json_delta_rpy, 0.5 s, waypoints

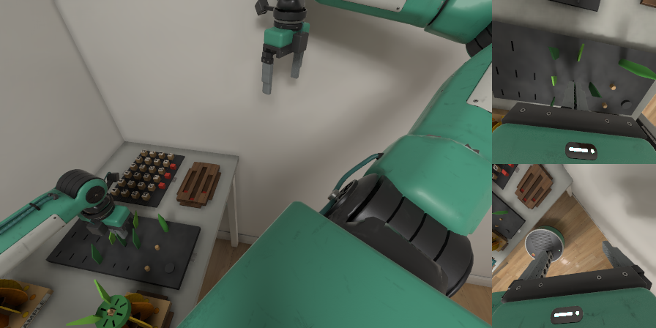R 410 -527 402, 0 0 -100, 0 -100 0, 110. L 576 -46 63, 0 -1 -100, -85 -53 1, 2. Base. Camera 110 -63 654, 47 -52 -71, -74 -67 0

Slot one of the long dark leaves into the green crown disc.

{"right": {"position": {"x": -0.5, "y": 0.3, "z": 0.3}, "rotation": {"roll": -0.1, "pitch": -0.1, "yaw": 0.0}}, "left": {"position": {"x": -92.8, "y": 13.0, "z": 131.9}, "rotation": {"roll": 0.0, "pitch": 0.5, "yaw": -24.7}, "grip": 0.00}}
